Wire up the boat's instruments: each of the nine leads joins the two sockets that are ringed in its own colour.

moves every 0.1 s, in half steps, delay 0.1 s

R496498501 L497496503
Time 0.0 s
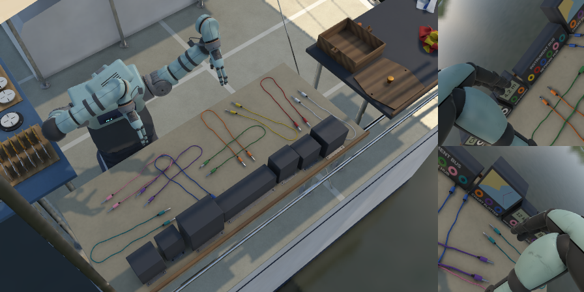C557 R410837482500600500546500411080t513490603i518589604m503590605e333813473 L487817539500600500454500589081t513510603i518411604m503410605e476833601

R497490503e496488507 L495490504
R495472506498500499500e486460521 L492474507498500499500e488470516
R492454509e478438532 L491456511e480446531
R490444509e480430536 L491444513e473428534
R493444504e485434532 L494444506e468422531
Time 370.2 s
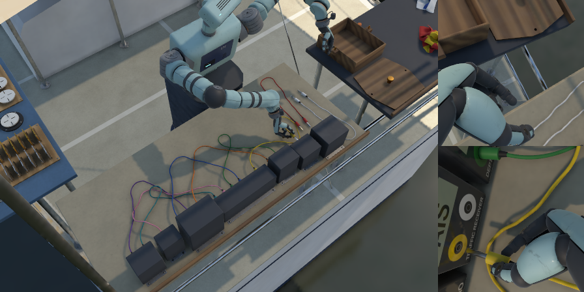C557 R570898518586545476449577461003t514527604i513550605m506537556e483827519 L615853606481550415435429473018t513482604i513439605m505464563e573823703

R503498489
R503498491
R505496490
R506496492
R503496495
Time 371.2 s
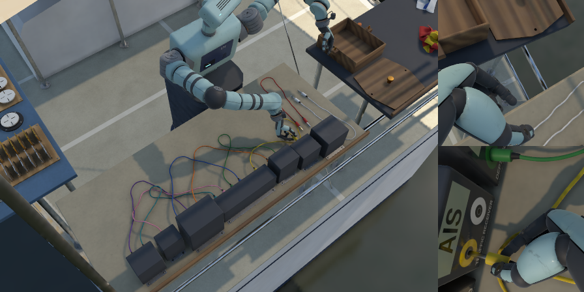C557 R572898514586546476449577461003t514527604i513550605m506537556e484828519 L615853606481550415435429473018t513482604i513439605m505464563e573823703

R510492484t501512496i502488496m500500498
R508494485t502513496i502487495
R507496488500500500500t504515495i503484494m500500498
Rt505517494i504482492
Rt505520493i504480491m500501499
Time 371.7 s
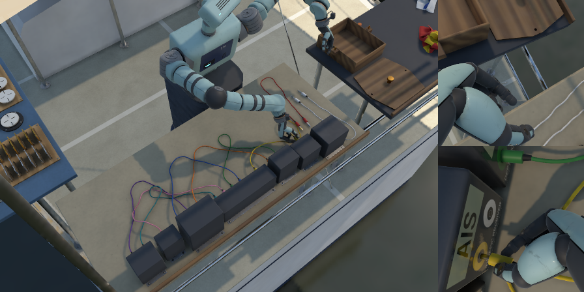C557 R574897511584548477446577465002t512529604i513549605m506537554e485830519 L615853606481550415435429473018t513482604i513439605m505464563e573823703

Rt505522491i504478489
Rt504518493i503482492m500500499
Rt501506498i501494498m500499500
Rt500499500i497501500
Rt500497500i494504500m500500501
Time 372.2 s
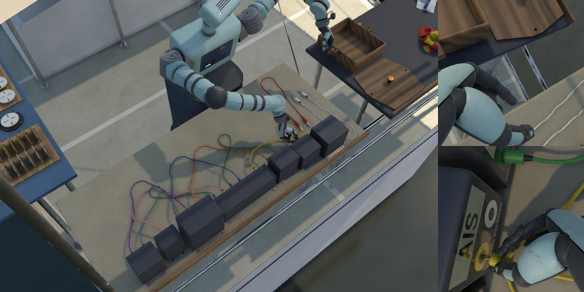C557 R574897511584548477446577465000t511530604i517546604m506537553e485830519 L615853606481550415435429473018t513482604i513439605m505464563e573823703

Rt500496500i498504500
Rt500496500i499504500
Rt500496500i499504500
Rt500498500
R494498502t501499500i500502500m500500502
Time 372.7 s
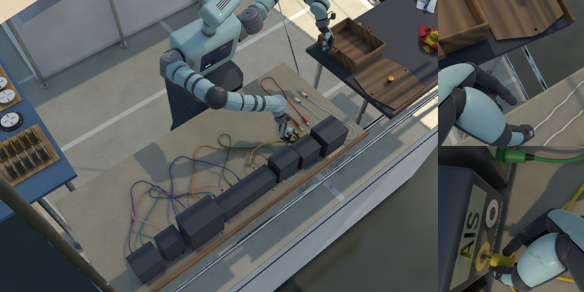C557 R575897511584548477446577465008t511525604i513553605m506538554e485830519 L615853606481550415435429473018t513482604i513439605m505464563e573824703

R490498509498500499500t501499501i500502501
R487500519497498497500m500498504
R484500524497498497500m499500503
R484498524497498497500
R490498514m500500502
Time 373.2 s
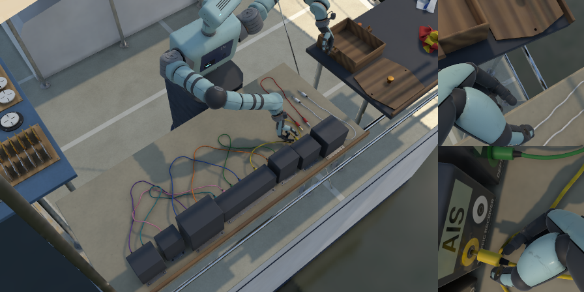C557 R572898515586546476448577463010t512523605i513555606m505537558e484829519 L615853606481550415435429473018t513482604i513439605m505464563e573824703

Rm500500502
hold
Rt501504500i500496500m500500503
Rt500506500i500494500m500500503
Ri500494500
R496496501498500499500t500505500i501494500
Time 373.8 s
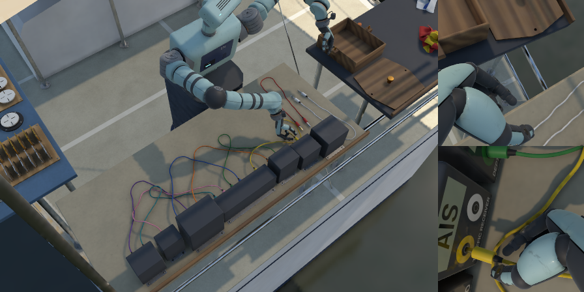C557 R572898516586546477449577462006t513526605i513553606m505537561e484828519 L615853606481550415435429473018t513482604i513439605m505464563e573823703

Rt500505500i501494500
R498496501500500500500t500505500i501494500
Rt500505500
Rt501504498i501494498
Rt501510497i502489496m500500498
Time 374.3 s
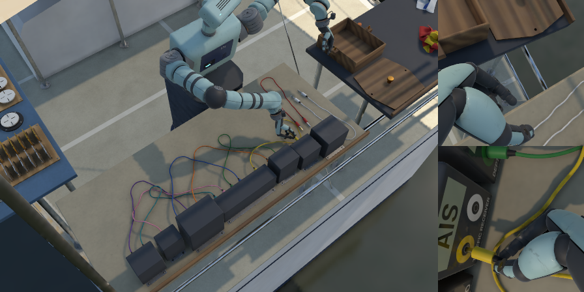C557 R571898516586545476449577462000t512531605i514547606m505537562e484828519 L615853606481550415435429473018t513482604i513439605m505464563e573823703

Rt501514495i502485494m500500497
Ri502485494
R501496496m500500497
R505496490
R508498485m500500497
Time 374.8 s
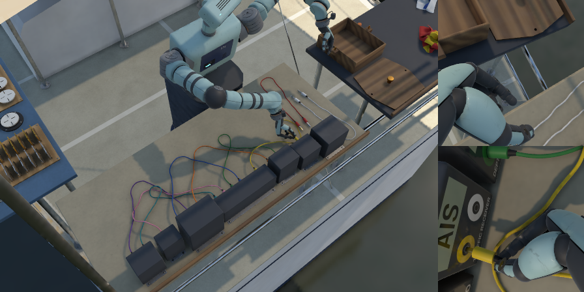C557 R572898516586545476449577461000t512533605i513546606m505537559e484828519 L615853606481550415435429473018t513482604i513439605m505464563e573823703

R511498482
R514498479
R516500478m500500498
R518500476
R517502480
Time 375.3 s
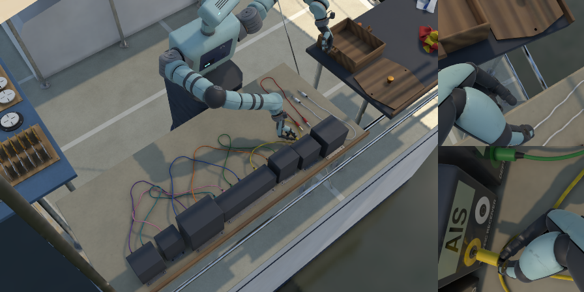C557 R573897513586545476449577462000t508533604i513546606m505537556e485830519 L614853606481550415435429473018t513482604i513439605m505464563e573823702

R514500483m500500498
R509498489i503485495
R505500496t506507498i502492497m500500501
R499500502t505495500i499505499m500500505
R499498502t503487500i497516500
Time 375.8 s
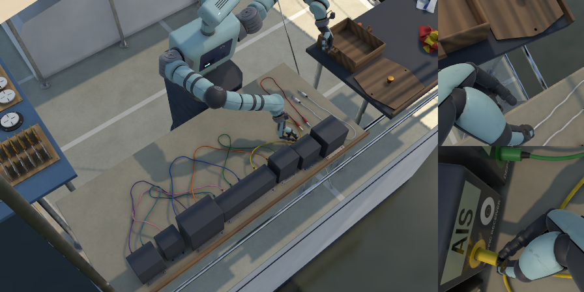C557 R574898512586546476449577462000t509532605i516545606m505537554e485830519 L614853606481550415435429473018t513482604i513439605m505464563e573823702

Rt503486500i498519500m500500505
R495496506i498514499m500500505
Rt500495500i499504499m500499503
R494496506i500499499m500500502
R492496507
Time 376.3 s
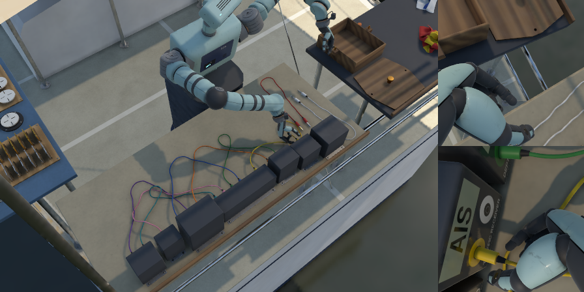C557 R574898513586545476449577461019t513518605i512562605m505536562e485829519 L615853606481550415435429473018t513482604i513439605m505464563e573824703

R482490510
R471480513t500501500
R462462518
R455448524
R456436526
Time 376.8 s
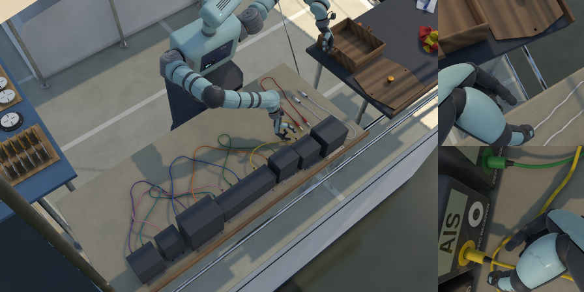C557 R568894516586545476449577461018t513518605i513561605m505536562e481824517 L615853606481550415435429473018t513482604i513439605m505464563e573824703

R462434526
R478458517
R491484505
hold
hold
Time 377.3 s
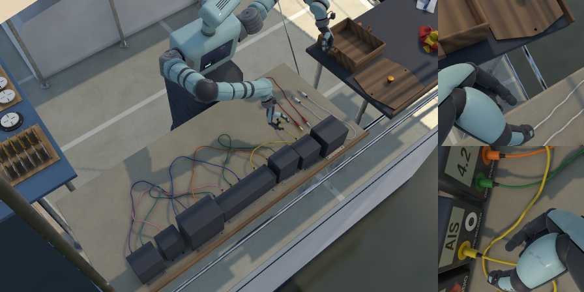C557 R561882521586545476449577461018t513518605i513561605m505536562e475814516 L615853606481550415435429473018t513482604i513439605m505464563e573823703

hold
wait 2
R498496501
hold
R498496501
hold
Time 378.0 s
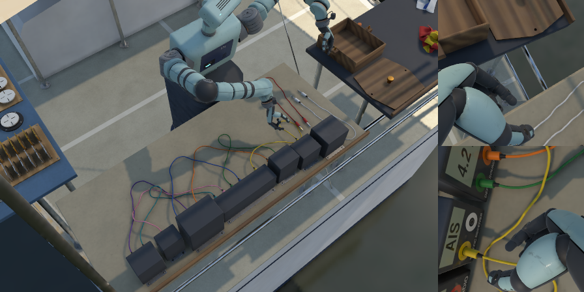C557 R561882521586545476449577461018t513518605i513561605m505536562e475814516 L615853606481550415435429473018t513482604i513439605m505464563e573823703

hold
R467466489498498501500 L470494465506498486500
R436436476499494502500 L441492430512494471500
R417432469501492502500 L426494416513494469500
R413440468500494500500e406458479 L426500416512494471500
R412448466498494501500e404460488 L429510417511494474500
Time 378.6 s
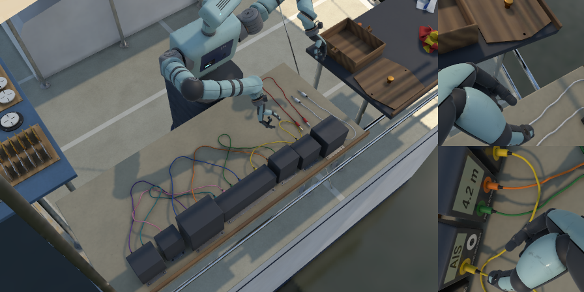C557 R547870516587546480450576459018t513518605i513561605m505536562e462807512 L603853592495559420424445465018t513482604i513439605m505464563e580819694

R410452467497494503500e398472489 L432520421511494476500
R408460467499494502500e392486489 L437528423511494476500e557480346
R405466464499494502500 L437536423509494476500
R401470463499494502500 L439544425510496478500
R399474464499494502500 L442556428513496479500
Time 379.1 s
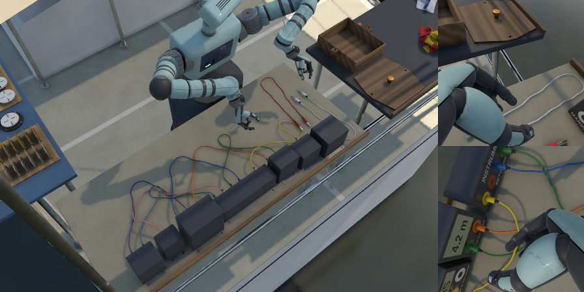C557 R523860506587547484451575455018t513518605i513561605m505536562e433800510 L587862570514566426416468455018t513482604i513439605m505464563e596813657

R401476463499494502500 L450566434513496479500e477494329
R401480463499494502500 L458574440511496480500e453484341
R402482465499494502500 L467580445511496480500e440492353
R402486465499496502500 L475586451511496482500e434512366
R403488465499496502500 L483590459510496484500e431528383
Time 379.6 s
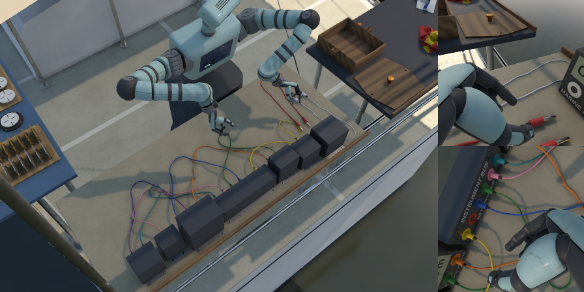C557 R496855496587548488453573451018t513518605i513561605m505536562e400806515 L576883552530570435414490449018t513482604i513439605m505464563e589811612

R405490464498494501500 L490588467508498485500e435538403
R405490464498494501500 L497552482506500492500e461524447
R404492467499494502500 L499514496
R405492469497494503500
R405494469497494503500
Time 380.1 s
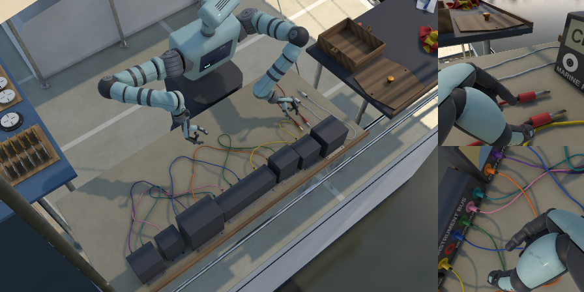C557 R469853486587548493455573448018t513518605i513561605m505536562e376820530 L574898546538570439415500448018t513482604i513439605m505464563e575816592

R403496465499494502500e464540547
R410498465499494502500e474534537
R445498479
R484496496
hold
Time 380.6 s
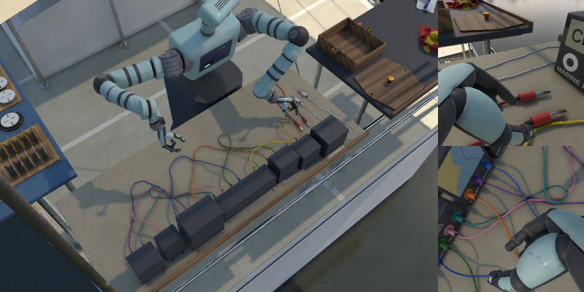C557 R448853478587549496457572445018t513518605i513561605m505536562e366830542 L574898546537570439415500448018t513482604i513439605m505464563e576816592

R504496505498500501500
R501496504
hold
hold
R503496503 L501496504
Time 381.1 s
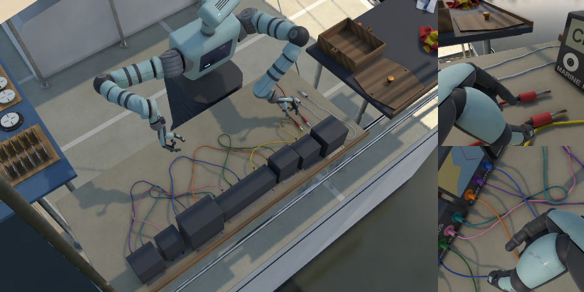C557 R448853478587550496457571445018t513518605i513561605m505536562e366830542 L574898546537570439415500448018t513482604i513439605m505464563e576816592

R506496505 L504496505
hold
hold
hold
L508514491t500498500i500502500e493508490
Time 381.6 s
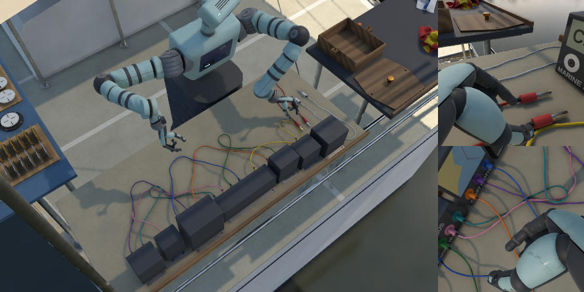C557 R449853478587550496457571445018t513518605i513561605m505536562e366830542 L575898547537570439415500448018t513482604i513439605m505464563e576816593

L516528478t500496500i500504500e488518483
L518526478t500496500e493524485
L514520483t500496500i500504500
L511514488t500496500i500504500
L508510491i500504500
